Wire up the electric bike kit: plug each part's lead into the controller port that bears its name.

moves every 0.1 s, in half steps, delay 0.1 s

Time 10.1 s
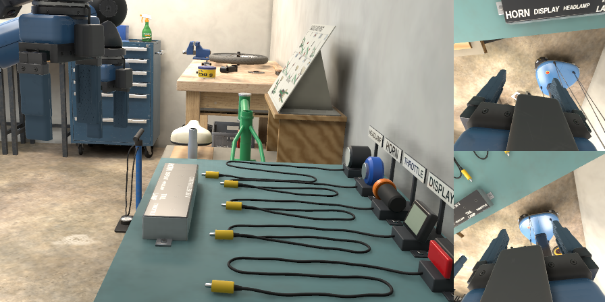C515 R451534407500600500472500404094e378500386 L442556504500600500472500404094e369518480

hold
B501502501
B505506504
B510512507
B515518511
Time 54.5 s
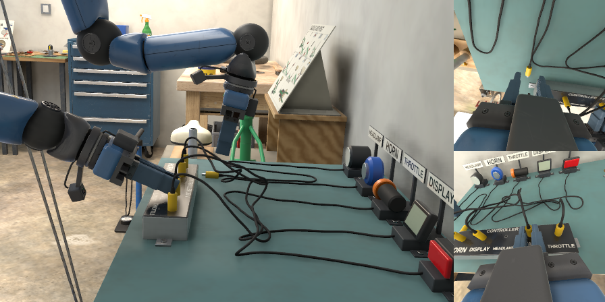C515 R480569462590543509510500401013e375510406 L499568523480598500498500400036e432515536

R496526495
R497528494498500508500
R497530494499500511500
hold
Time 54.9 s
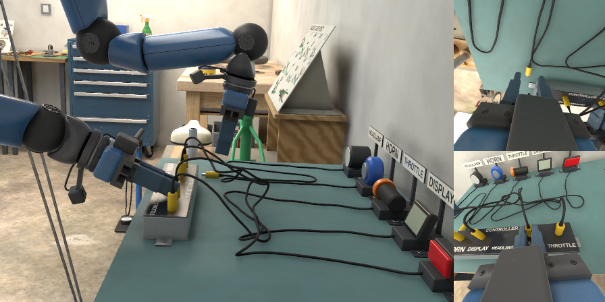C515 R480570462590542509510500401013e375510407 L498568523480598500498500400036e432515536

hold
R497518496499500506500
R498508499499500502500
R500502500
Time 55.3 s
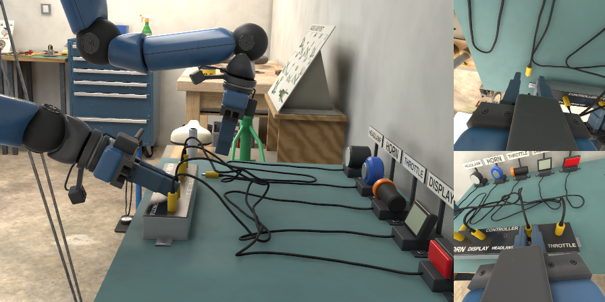C515 R480570462590542510510500401013e375511407 L498568523480598500498500400036e432515536

R500496500500500500500
hold
hold
hold
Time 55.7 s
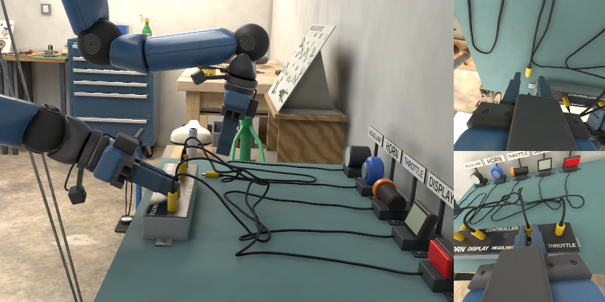C515 R480570462590542510511500401013e375511406 L499568523480598500498500400036e432515536

hold
R500500500500500500500
hold
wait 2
R500500500500500500523 L493506501502500510488
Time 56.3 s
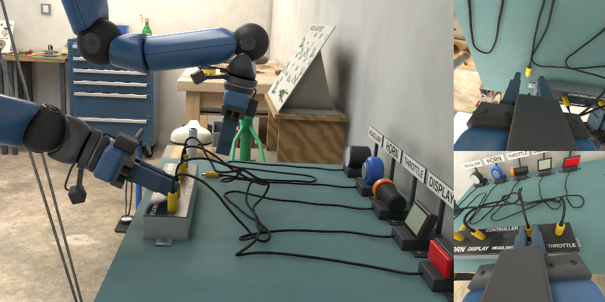C515 R480570462590542509510500401013e375510406 L499568522480598500498500400036e432515536

L483514502500500521500
L481526501500500525500
L481536501500500525500
L487542502501500519500
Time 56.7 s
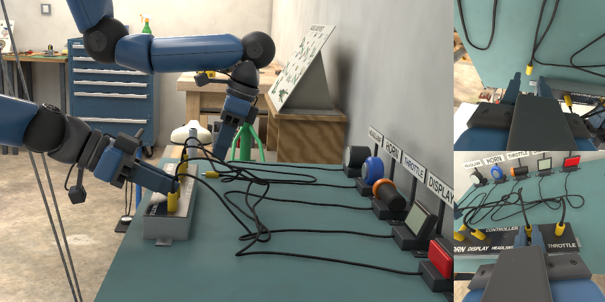C515 R480570462590542509510500401017e375510406 L496572523467595501498500400035e436513536

R498498499 L495544502501500512500
R488486498499500502500 L498530499
R476472498499500506500 L500512500500498500476
R471466498500500509500 L500504500
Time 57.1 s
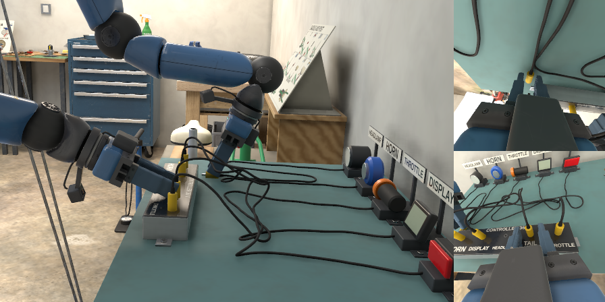C515 R479568462590543509510500401036e375510405 L494580523458591501498500400024e442511535

R474466498500500509500
R485480499
R497494501
hold
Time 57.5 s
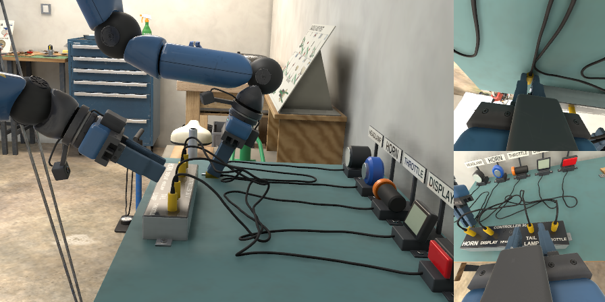C515 R474562461587548509510500401036e374507399 L494581523458591501499500400013e442511535

hold
R496490500499500502500 L503478499500502491500
R489480499499500506500 L504456497499502481500
R484470496498500508500 L503446495498502474500
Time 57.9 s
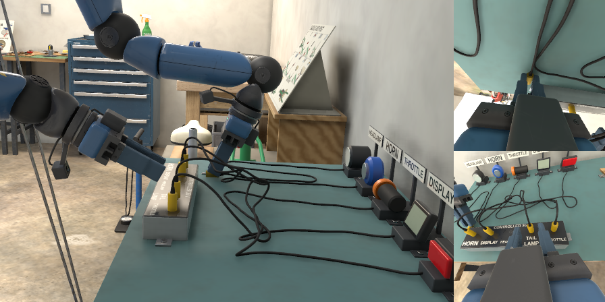C515 R474561462587549509510500401036e374507398 L494579523460592501498500400013e440512535

R482462495500500509500 L501440494498502470500
R484460487500500509500 L499436488499504468500
R487464477500500509500 L499436486499506468500
R490474468499502511500 L495436479499508468500
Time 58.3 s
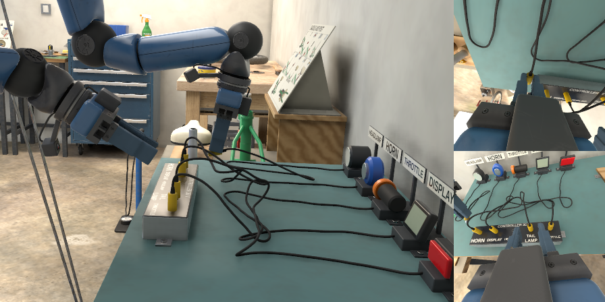C515 R470553460583555509511500401036e371504395 L495566521482598500496500400013e427516537

R491482461497502510529 L491440470497510467500
R494490456498500508500 L488454464496514469500
R497494455501500507540 L487468461495514470500
R496496464500500504540 L483478459495514470500
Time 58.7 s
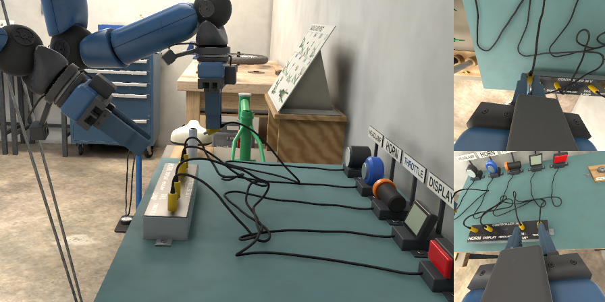C515 R468549451579561508510500401039e358500401 L493553515507600499488500401013e416518538

R499496477499500502540 L482484457494516469500
R499500488499500502526 L482488454493518471500
L481492451492518473500
L480496448492518473500
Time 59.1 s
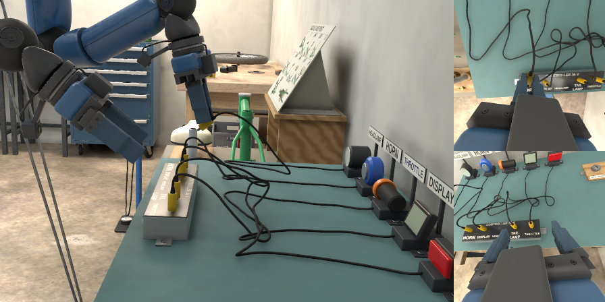C515 R468548446577563508510500400093e349498412 L489549505529595493476500403013e404519541

L478496448490518472500
L478498448489518474500
L477500449489518474500
L478504452487516473500
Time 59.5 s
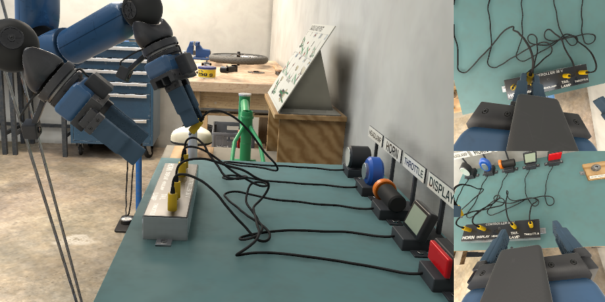C515 R468549446577563508510500400094e349498412 L485548493547586482463501407013e394519548

L479508455485516474500
L481514458485516474500
L486520463483512473500
L490534472483510473500
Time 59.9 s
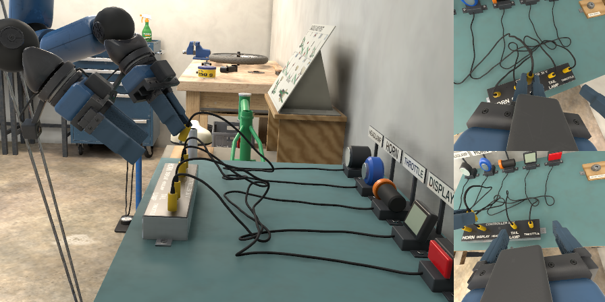C515 R468549446577563507510500400094e349498412 L480550483560573467452500412013e387517557

L492542480483506473500
L495538488485504476500
L498532495491502484500
L502518496
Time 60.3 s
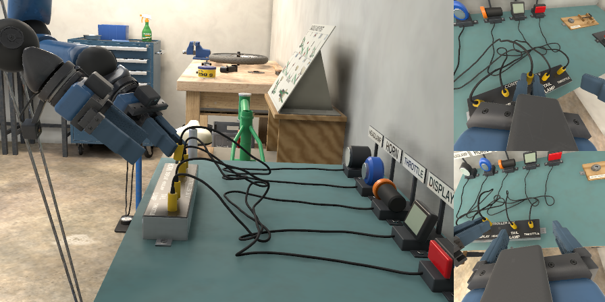C515 R468549446577563507510500400094e349498412 L479557478570557457447500415013e384515563

L501506498498500499500
hold
hold
hold
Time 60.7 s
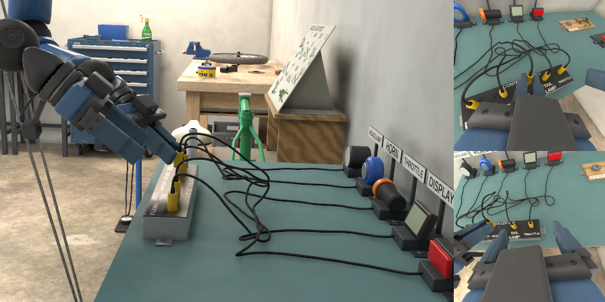C515 R468549446577563507510500400094e349498412 L479560478573551454447500415013e384515563

hold
L504512502494500490500
L504524500490500481500
L499526497491500486500
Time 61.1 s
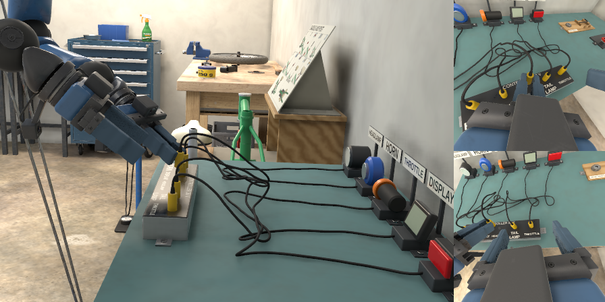C515 R468549446577563507510500400094e349498412 L479561478574548454447500415013e384515563

L496520498
L500514500
L500512500
L500514500502500501500
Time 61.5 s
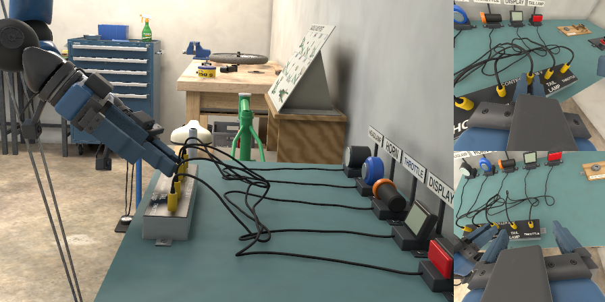C515 R468549446577563507510500400094e349498412 L479566478577542452447500415013e385515563

L499516502503500504500
L499520502503500504500
L498526504504500505500
R503500499 L497528505505500507500
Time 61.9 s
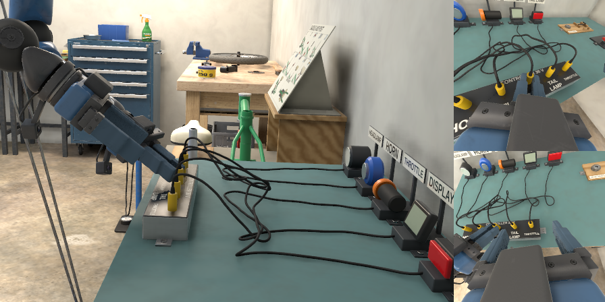C515 R468549446577563507510500400094e349498412 L479568478577543452447500415013e385515562

L497528505
L497530505505500507500
L496532507
L496532507506498510500
